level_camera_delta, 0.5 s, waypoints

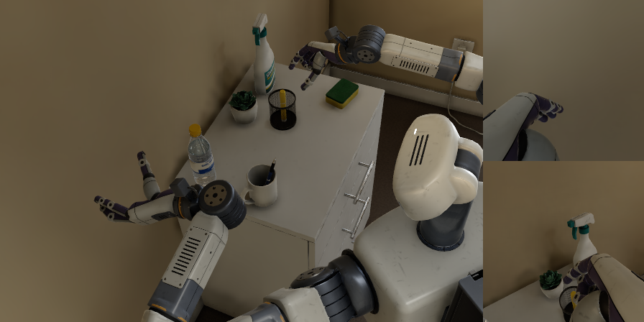R 51 1102 1209, -66 72 -23, -31 1 95, 48, tips 14 4 124, 15 89 126, 6 44 74, -10 40 66, -22 39 59. L -315 894 720, -62 -4 78, 72 -43 55, 96, tips 15 12 123, 21 -106 124, 4 -106 125, -13 -107 122, -28 -104 102. Base. Camera 1360, -7 76 64, 100 9 0

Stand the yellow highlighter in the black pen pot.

done
